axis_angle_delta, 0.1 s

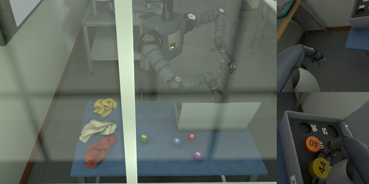R 527 4 66, 0 0 -100, 100 -1 0, 38, tips 15 20 124, 24 73 125, 6 73 125, -10 43 56, -22 42 51. L 397 281 163, 0 0 -100, -100 1 0, 60, tips 15 -9 124, 24 -84 125, 7 -85 125, -10 -40 66, -21 -39 60. Base. Camera 1127 -1390 1272, -56 57 -60, 72 69 -2

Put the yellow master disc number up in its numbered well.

right position: -0.1 0.0 0.0; gripper: 4.0; thumb: 0.0 -0.2 0.0; index: 0.0 0.2 0.0; middle: 0.0 0.2 0.0; ring: 0.0 0.0 -0.1; little: 0.0 0.0 0.0
left position: 0.0 0.0 0.0; gripper: 6.0; thumb: 0.0 0.0 0.0; index: 0.0 0.0 0.0; middle: 0.0 0.0 0.0; ring: 0.0 0.0 0.0; little: 0.0 0.0 0.0
base: 0.0 0.0 0.0
